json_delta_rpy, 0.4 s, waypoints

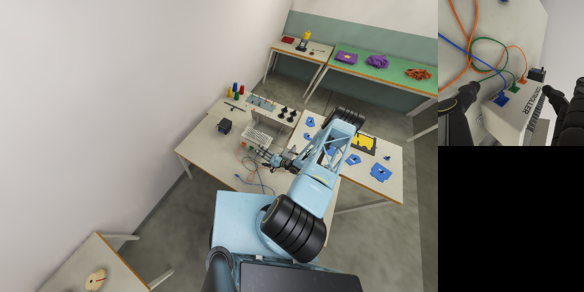R 604 -93 116, 45 70 -56, 28 48 83, 130, tips 0 -77 176, 30 125 157, 0 77 178, -30 122 160. Base. Camera 9 209 1213, 53 5 -85, 9 -100 0

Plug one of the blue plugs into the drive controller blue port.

{"arm": {"position": {"x": 11.3, "y": 5.6, "z": 11.0}, "rotation": {"roll": -11.6, "pitch": 1.7, "yaw": -0.2}, "grip": 0.66, "thumb": {"thumb_x": 0.0, "thumb_y": 14.9, "thumb_z": -0.5}, "index": {"index_x": 0.0, "index_y": -0.7, "index_z": 0.7}, "middle": {"middle_x": 0.0, "middle_y": -16.7, "middle_z": -0.5}, "ring": {"ring_x": 0.0, "ring_y": 3.7, "ring_z": -3.6}}, "base": {"forward": 0.1, "left": 0.0, "turn_left": 0.0}}
